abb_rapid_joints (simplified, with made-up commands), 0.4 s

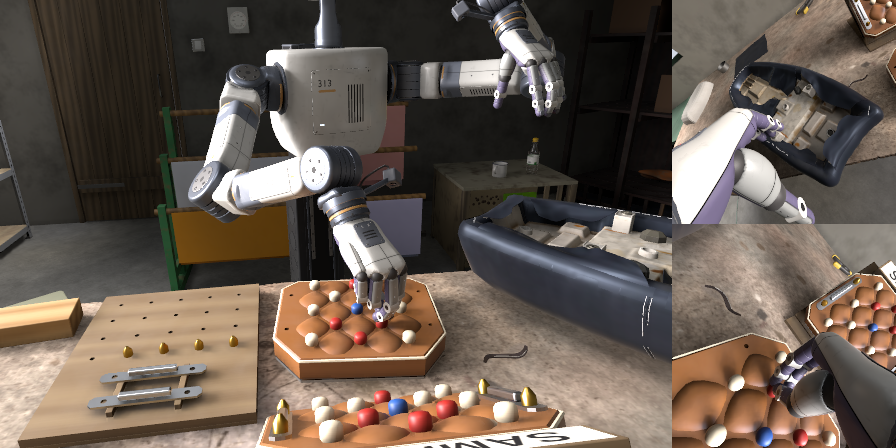R joints 56 24 -38 73 37 -74 17, 719 -193 64, 1 0 -100, 99 17 1, 0, tips 16 44 122, 24 52 125, 5 48 124, -10 41 60, -22 40 55. L joints 92 45 -59 111 69 -102 56, 538 189 312, 0 0 -100, -100 0 0, 96, tips 15 12 123, 21 -106 124, 4 -106 125, -13 -107 122, -28 -104 102. Torso joints 695. Base. Camera 1253 -477 436, -86 35 -36, 38 92 -2
T_ROB_R: MoveAbsJ [55.8,24.0,-38.4,73.3,36.7,-73.7,16.8], v10, fine, tool0;
T_ROB_R: g_MoveTo 0.0;
T_ROB_R: Set_thumb [15.9,44.2,122.3];
T_ROB_R: Set_index [24.4,51.7,125.5];
T_ROB_R: Set_middle [5.4,48.3,124.0];
T_ROB_R: Set_ring [-9.9,41.3,60.3];
T_ROB_R: Set_little [-21.7,40.0,54.8];
T_ROB_L: MoveAbsJ [91.6,45.3,-58.6,110.6,68.6,-102.2,56.3], v10, fine, tool0;
T_ROB_L: g_MoveTo 96.0;
T_ROB_L: Set_thumb [15.1,12.0,123.1];
T_ROB_L: Set_index [21.1,-105.7,124.2];
T_ROB_L: Set_middle [4.0,-106.2,125.3];
T_ROB_L: Set_ring [-12.5,-106.9,121.5];
T_ROB_L: Set_little [-28.1,-104.4,102.2];
Set_torso [695.4];
Set_base [0.0,0.0,0.0];

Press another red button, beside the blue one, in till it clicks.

T_ROB_R: MoveAbsJ [57.3,23.7,-38.2,73.4,37.2,-75.8,16.8], v30, fine, tool0;
T_ROB_R: Set_thumb [17.0,55.2,118.3];
T_ROB_R: Set_index [22.4,44.7,122.5];
T_ROB_R: Set_middle [5.4,44.3,122.0];
T_ROB_R: Set_ring [-9.8,42.6,56.5];
T_ROB_R: Set_little [-20.7,41.0,52.9];
T_ROB_L: MoveAbsJ [91.6,45.3,-58.6,110.7,68.7,-102.3,56.3], v10, fine, tool0;
